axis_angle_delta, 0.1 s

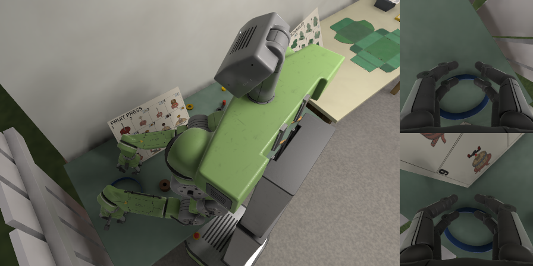R 517 186 15, 18 10 -98, -84 -49 -21, 29, tips 19 -23 147, 18 23 147, -18 23 146, -18 -23 146. L 397 390 13, 18 10 -98, 84 50 21, 30, tips 19 23 147, 18 -23 147, -18 -23 147, -18 23 147. Base. Camera -131 439 1220, 35 -44 -83, -78 -63 0

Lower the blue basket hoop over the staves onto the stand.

right position: -0.1 0.0 -1.8; rotation: 0.64 0.24 -0.73 0.1; gripper: 3.0; thumb: 0.0 0.0 0.0; index: 0.0 0.1 0.0; middle: 0.0 0.0 0.0; ring: 0.0 0.0 0.0
left position: 0.1 -0.1 -1.7; rotation: 0.73 -0.65 0.23 0.1; gripper: 3.0; index: 0.0 0.0 0.0; middle: 0.0 0.0 0.0; ring: 0.0 0.0 0.0
base: 0.0 0.0 0.0
